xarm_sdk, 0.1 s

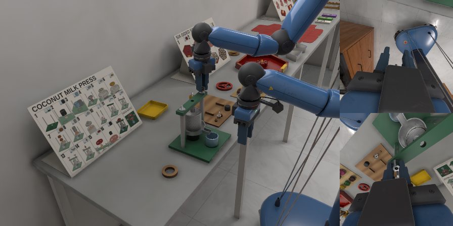R 549 -64 220, 0 -1 -100, 79 61 0, 17. L 380 200 182, 0 0 -100, -40 -92 0, 34. Base. Camera 436 1015 788, 19 -82 -54, -98 -19 -6
right.set_servo_cartesian([548.8, -63.9, 220.5, -179.7, 0.2, 127.9])
right.set_gripper_position(152)
left.set_servo_cartesian([379.6, 200.3, 182.0, -179.8, -0.1, -23.3])
left.set_gripper_position(310)
base.move(0.0, 0.0, 0.0)

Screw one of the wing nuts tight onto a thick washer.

right.set_servo_cartesian([549.2, -64.0, 219.5, -179.7, 0.2, 127.9])
right.set_gripper_position(68)
left.set_servo_cartesian([379.8, 200.1, 182.0, -179.8, 0.0, -23.3])
base.move(0.1, -0.1, 0.0)
